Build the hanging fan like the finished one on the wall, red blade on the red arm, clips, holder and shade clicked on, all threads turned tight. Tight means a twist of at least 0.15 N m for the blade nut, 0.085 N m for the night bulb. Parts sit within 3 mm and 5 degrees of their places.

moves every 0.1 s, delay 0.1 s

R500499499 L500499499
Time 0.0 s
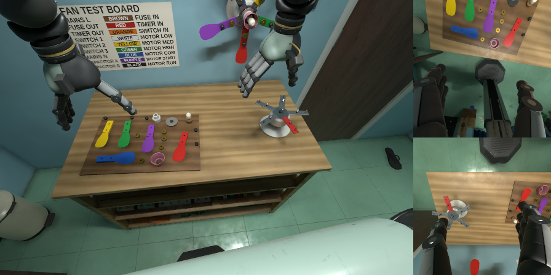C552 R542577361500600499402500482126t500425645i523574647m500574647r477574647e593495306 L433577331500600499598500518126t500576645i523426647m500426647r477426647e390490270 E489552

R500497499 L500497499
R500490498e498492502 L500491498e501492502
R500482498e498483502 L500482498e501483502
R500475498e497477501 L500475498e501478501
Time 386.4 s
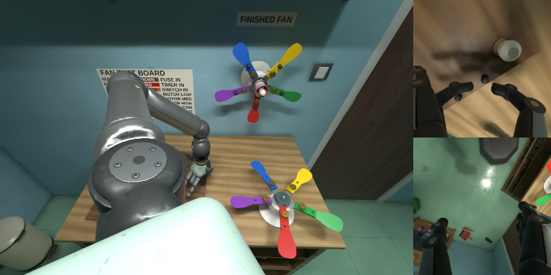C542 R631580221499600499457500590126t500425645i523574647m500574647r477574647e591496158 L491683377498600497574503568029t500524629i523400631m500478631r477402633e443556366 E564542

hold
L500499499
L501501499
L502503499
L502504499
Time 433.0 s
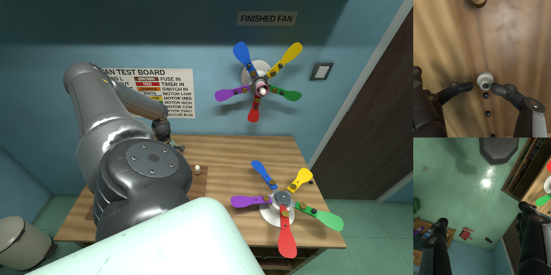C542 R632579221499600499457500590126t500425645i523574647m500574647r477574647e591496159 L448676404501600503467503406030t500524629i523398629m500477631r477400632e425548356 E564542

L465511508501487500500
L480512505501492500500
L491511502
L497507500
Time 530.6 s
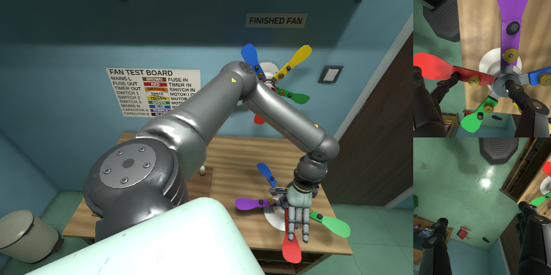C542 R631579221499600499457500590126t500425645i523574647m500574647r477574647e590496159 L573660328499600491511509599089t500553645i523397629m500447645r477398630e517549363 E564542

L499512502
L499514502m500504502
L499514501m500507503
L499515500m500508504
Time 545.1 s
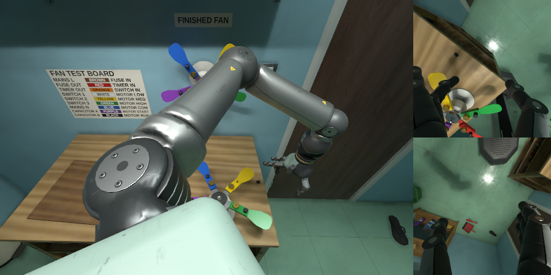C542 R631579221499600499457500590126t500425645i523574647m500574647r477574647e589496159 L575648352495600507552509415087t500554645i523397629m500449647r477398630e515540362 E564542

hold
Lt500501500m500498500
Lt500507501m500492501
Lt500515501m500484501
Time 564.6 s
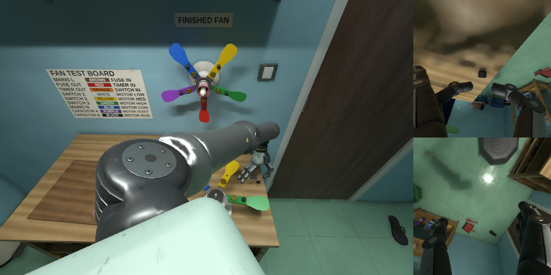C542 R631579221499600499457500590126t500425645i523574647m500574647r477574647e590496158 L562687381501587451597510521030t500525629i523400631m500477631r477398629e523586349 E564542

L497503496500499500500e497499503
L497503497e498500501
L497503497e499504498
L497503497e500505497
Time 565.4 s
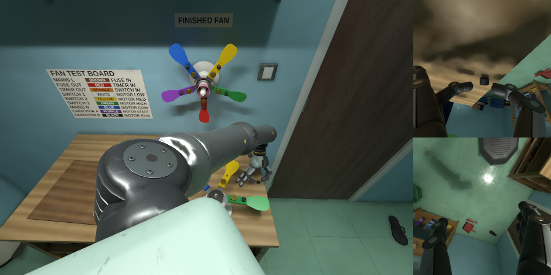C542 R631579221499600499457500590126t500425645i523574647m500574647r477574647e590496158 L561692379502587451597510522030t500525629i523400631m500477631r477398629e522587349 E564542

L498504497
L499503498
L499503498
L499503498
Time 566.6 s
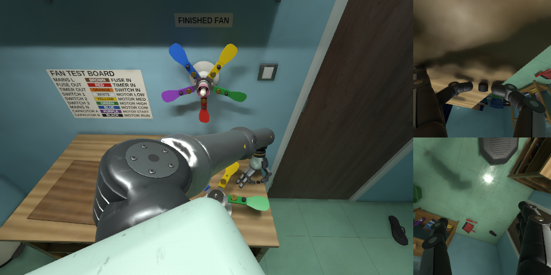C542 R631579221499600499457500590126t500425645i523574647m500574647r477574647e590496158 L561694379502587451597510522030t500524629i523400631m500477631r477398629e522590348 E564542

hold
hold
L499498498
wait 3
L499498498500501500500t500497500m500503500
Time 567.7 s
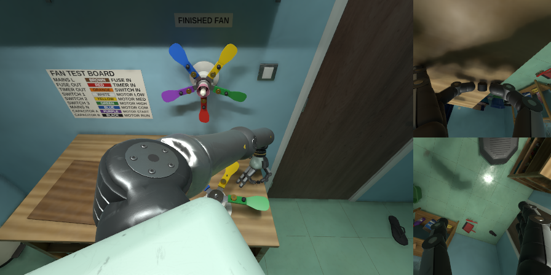C542 R631579221499600499457500590126t500425645i523574647m500574647r477574647e590496158 L561694380501587451597510520022t500521629i523400632m500481631r477398629e522590348 E564542

Lm500505500
Lt500497500m500505500
Lt500496500m500505500
Lt500496500m500505500
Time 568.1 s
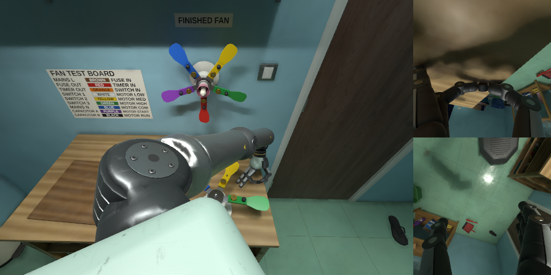C542 R631579221499600499457500590126t500425645i523574647m500574647r477574647e590496158 L561694380501587451597510520014t500518629i523400632m500486631r477398629e522591348 E564542

Lt500500499i500498498m500502498r500500501
Lt500499498i500501500m500505496r500503503
Li500504503r500506505
L498499498500501500500t500496498i500505504m500506497r500506505
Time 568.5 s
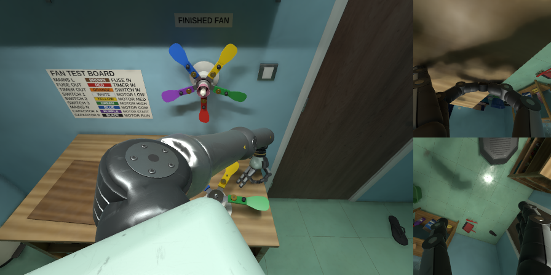C542 R631579221499600499457500590126t500425645i523574647m500574647r477574647e590496158 L561694380501587451597510520013t500518629i523402633m500488630r477398630e522590348 E564542

Li500504503m500505498r500506505
Li500504503r500506505
L499499498i500504503r500507505
Lr500507505
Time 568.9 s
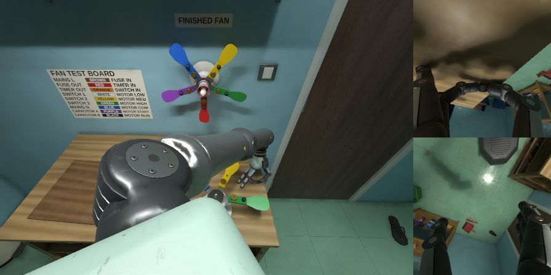C542 R631579221499600499457500590126t500425645i523574647m500574647r477574647e590496159 L561694380500587451597511520012t500517629i523405636m500488630r477405636e522591348 E564542

L500498498
L503491495501497499500r500505503
L506482491501494498500e502471515
L512475485504498499500e499460521
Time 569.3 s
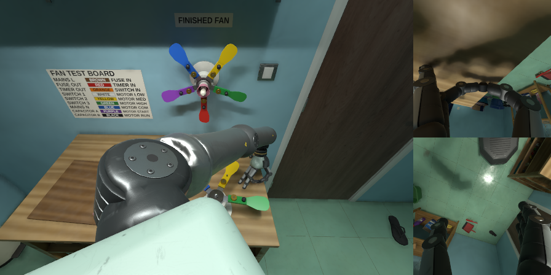C542 R631579221499600499457500590126t500425645i523574647m500574647r477574647e590496158 L562692379502588452597511523012t500517629i523409639m500488630r477412640e522589348 E564542

L515471480509504501500i500499499r500503501
L513465481511508502500
L507459487511508501500r500503501
L502458491511507501500
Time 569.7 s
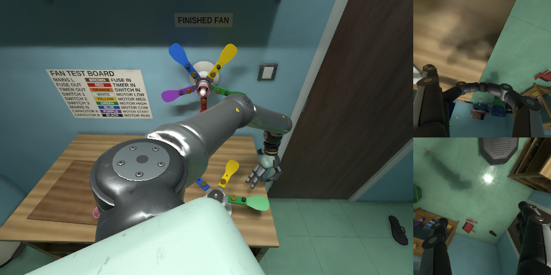C542 R631579221499600499457500590126t500425645i523574647m500574647r477574647e590496158 L568678372499593463598508518012t500517629i523412641m500488630r477416642e518570359 E564542

L499457493511507500500
L497458493510507500500
L495459491510507500500
L490464485511507500500
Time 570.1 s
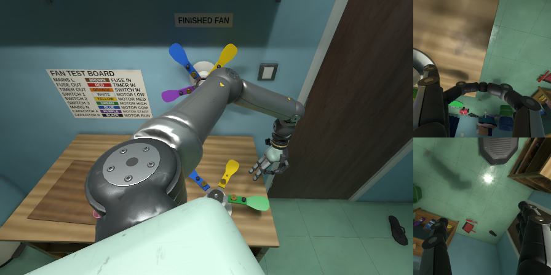C542 R631579221499600499457500590126t500425645i523574647m500574647r477574647e590496158 L568660370496598480600505508012t500517629i523413641m500488630r477417642e508554366 E564542

L485468481511507500500
L484476482510507499500
L487482485510506499500
L492490491506504500500
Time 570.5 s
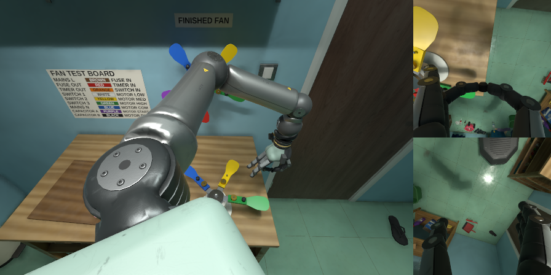C542 R631579221499600499457500590126t500425645i523574647m500574647r477574647e590496159 L563648364497600497600503498012t500517629i523413641m500488630r477417642e499545370 E564542

hold
hold
hold
hold
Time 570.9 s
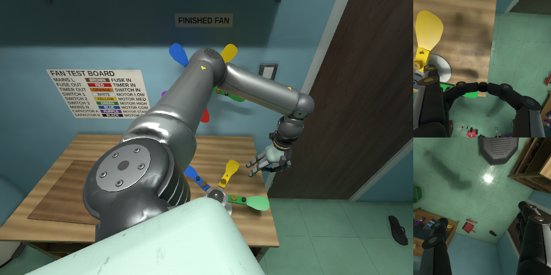C542 R631579221499600499457500590126t500425645i523574647m500574647r477574647e590496159 L562646363497600500600503496012t500517629i523413641m500488630r477417642e497544370 E564542

hold
L499499498
L499500498
hold
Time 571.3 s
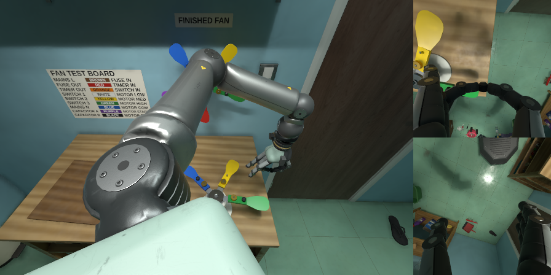C542 R631579221499600499457500590126t500425645i523574647m500574647r477574647e590496158 L562646363497600500600503496012t500517629i523413641m500488630r477417642e497544370 E564542

hold
hold
hold
B497501500
B489505501
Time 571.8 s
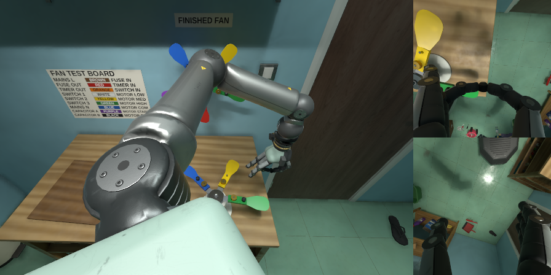C542 R631579221499600499457500590126t500425645i523574647m500574647r477574647e590496158 L562647363497600500600503496012t500517629i523413641m500488630r477417642e497544370 E564542

B478511502
B467517504
B458522505
B451526505
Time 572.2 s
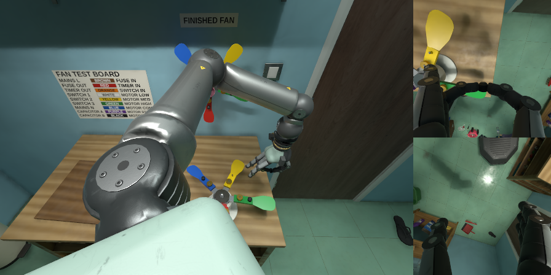C542 R630580221498600500457500590126t500425645i523574647m500574647r477574647e587496158 L560647363496600500600504496012t500517629i523413641m500488630r477417642e494544370 E564542

B446528505
B443529506
B445528506
B448527506
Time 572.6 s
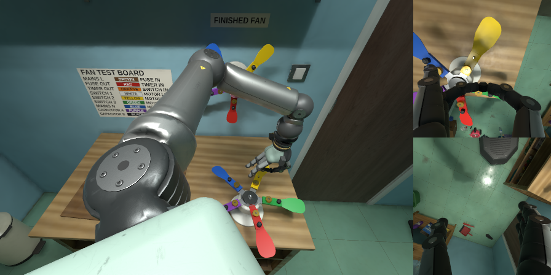C542 R631579221499600499457500590126t500425645i523574647m500574647r477574647e590496158 L562647363497600500600503496012t500517629i523413641m500488630r477417642e497544370 E564542

B454524505
B461520504
B470515503
B481509502
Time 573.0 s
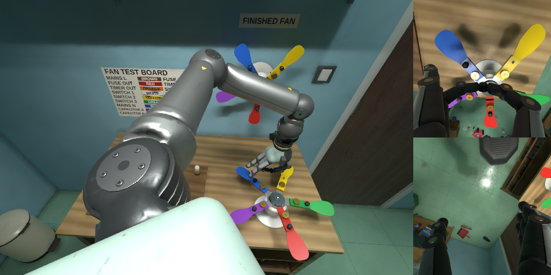C542 R632579221499600499457500590126t500425645i523574647m500574647r477574647e592496159 L563647363497600500600503496012t500517629i523413641m500488630r477417642e499544370 E564542

hold
hold
hold
hold
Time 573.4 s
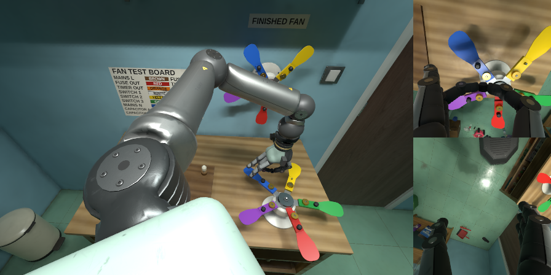C542 R632579221499600499457500590126t500425645i523574647m500574647r477574647e592496159 L563647363497600500600503496012t500517629i523413641m500488630r477417642e499544370 E564542

hold
hold
hold
hold
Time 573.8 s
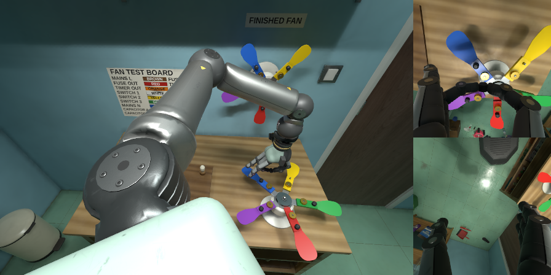C542 R631579221499600499457500590126t500425645i523574647m500574647r477574647e590496158 L561647363497600500600503496012t500517629i523413641m500488630r477417642e497544370 E564542

hold
hold
Li500498499m500505498r500496498
hold
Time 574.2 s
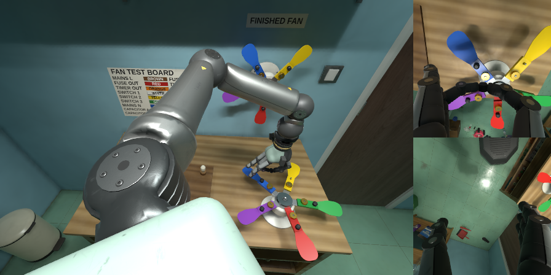C542 R631579221499600499457500590126t500425645i523574647m500574647r477574647e590496159 L562647363497600500600503496012t500517629i523413641m500488630r477417642e497544370 E564542

Lr500496498
Lr500496498
Li500499499r500496498
Li500499499r500496498
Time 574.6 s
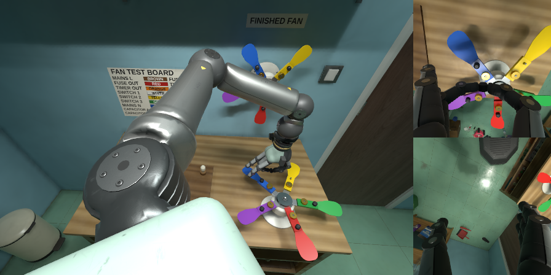C542 R631579221499600499457500590126t500425645i523574647m500574647r477574647e590496158 L562647363497600500600503496012t500517629i523411640m500488631r477413640e497544370 E564542

Lr500496497
Li500498499r500496497
hold
hold
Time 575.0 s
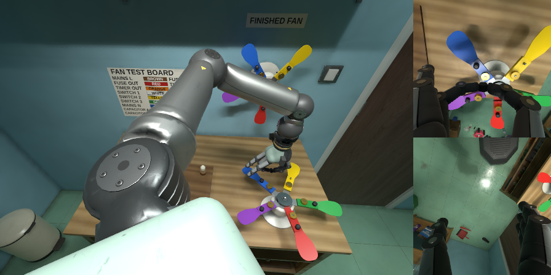C542 R631579221499600499457500590126t500425645i523574647m500574647r477574647e590496158 L562647363497600500600503496012t500517629i523410639m500488631r477408638e497544370 E564542

Li500499499r500496497
hold
Lr500496497
Li500498499r500496497
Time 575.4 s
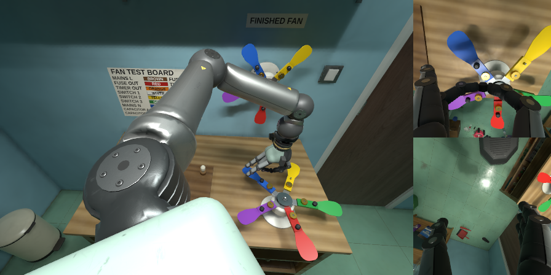C542 R631579221499600499457500590126t500425645i523574647m500574647r477574647e590496158 L562647363497600500600503496012t500517629i523410639m500488631r477405635e497544370 E564542

Li500498499r500496497
Lr500496497
Li500499499r500496497
hold
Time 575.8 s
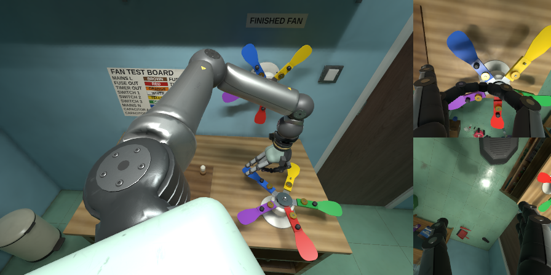C542 R631579221499600499457500590126t500425645i523574647m500574647r477574647e590496158 L562647363497600500600503496012t500517629i523410639m500488631r477400632e497544370 E564542

hold
L488504499500501500500
L475510500500503500500
L462517501500505500500
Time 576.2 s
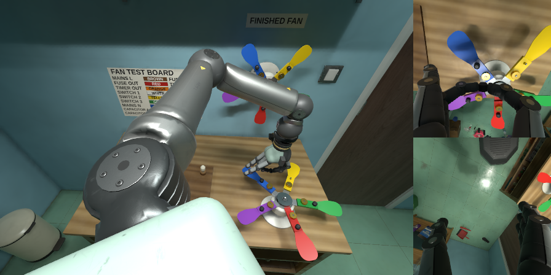C542 R631579221499600499457500590126t500425645i523574647m500574647r477574647e590496159 L560647363497600500600503495012t500517629i523413641m500488631r477397629e495544370 E564542

L453521501500505500500
L448524501500505500500
L444526501500505500500
L444526500500504499500
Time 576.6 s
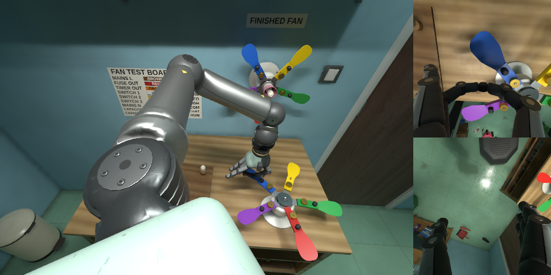C542 R631579221499600499457500590126t500425645i523574647m500574647r477574647e590496158 L542656364496600500599504488012t500517629i523413641m500488631r477397629e480549373 E564542

L444525500500503500500
L443525501500502500500
L447525501500502500500
L450525500
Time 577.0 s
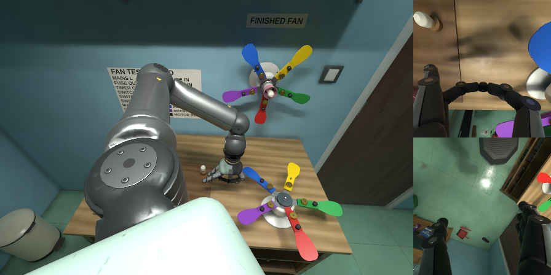C542 R631579221499600499457500590126t500425645i523574647m500574647r477574647e590496158 L518667365497600501599503483012t500517629i523413641m500488631r477397629e459554371 E564542

L457522500
L467521500
L478520500500499500500
L487518500
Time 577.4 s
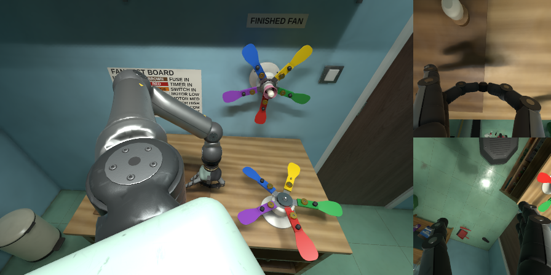C542 R631579221499600499457500590126t500425645i523574647m500574647r477574647e591496159 L499678366497600500598503482012t500517629i523413641m500488631r477397629e446556368 E564542

L495514499502499500500
L499510499508500499500
L499508499514500499500
L499504498516501500500e506506501
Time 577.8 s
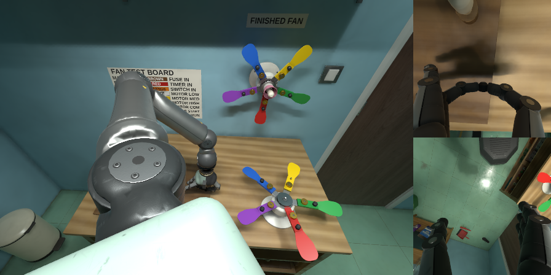C542 R631579221499600499457500590126t500425645i523574647m500574647r477574647e591496159 L496685366497600505599504483012t500517629i523413641m500488631r477397629e447557368 E564542

L500501498517501500500e507508502
L499501498517501499500
L501501499518501499500
L500501499518501500500
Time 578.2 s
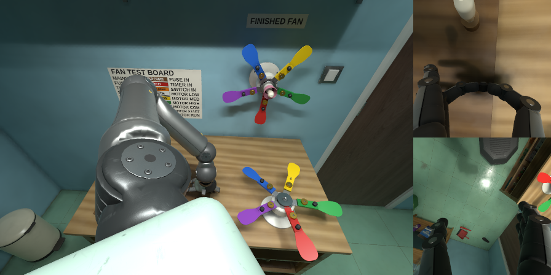C542 R631579221499600499457500590126t500425645i523574647m500574647r477574647e591496159 L496687367498596529598507483012t500517629i523413641m500488631r477397629e450560369 E564542

L500500499517501499500
L499500499517501499500
L498500499517502500500
L499501499518502500500
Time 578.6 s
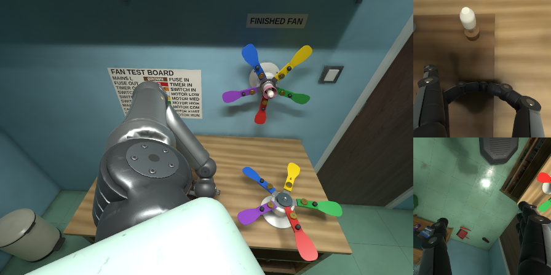C542 R631580221499600499457500590126t500425645i523574647m500574647r477574647e591496159 L496687367500585552598510484012t500517629i523413641m500488631r477397629e458566370 E564542

L500501500518502499500
L500501500517502499500
L499501500517502500500
L498501499517502500500
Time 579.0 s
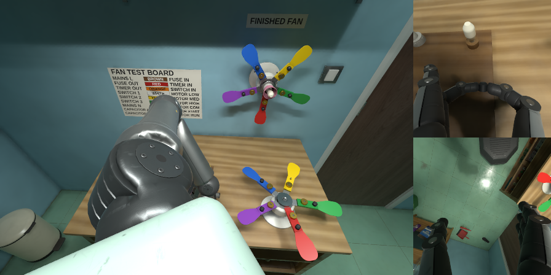C542 R631580221499600499457500590126t500425645i523574647m500574647r477574647e590496159 L496687368503569572598513484012t500517629i523413641m500488631r477397629e466577368 E564542

L498501499517503500500
L500501499517503499500
L500501499517503499500
L500500499517503500500
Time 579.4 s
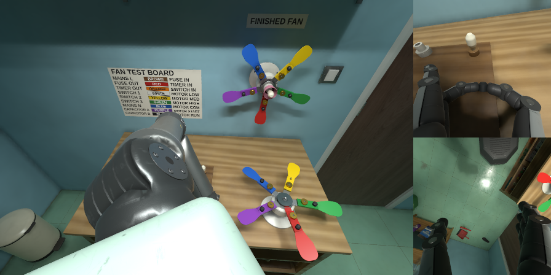C542 R631579221499600499457500590126t500425645i523574647m500574647r477574647e591496159 L496688368506549587597517484012t500517629i523413641m500488631r477397629e469589364 E564542

L500500499516503500500
L499500499510502499500
hold
hold
